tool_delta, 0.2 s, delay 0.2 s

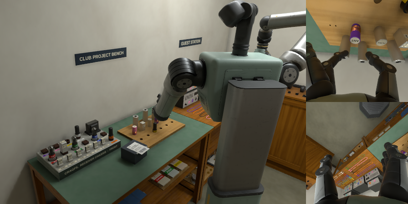R 655 345 1366, 0 100 0, -99 0 -14, 126, tips 0 -75 145, 23 74 147, 0 74 147, -23 74 147. L 52 718 1561, -38 87 32, -65 0 -76, 43, tips 0 31 145, 23 -103 129, 0 -29 146, -23 -100 131. Base. Camera 845, 1 38 92, 100 -4 0

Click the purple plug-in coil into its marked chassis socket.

R501501500500500500500 L514492523501500500501t500500500i500500500m500500500r500497497 B500500500
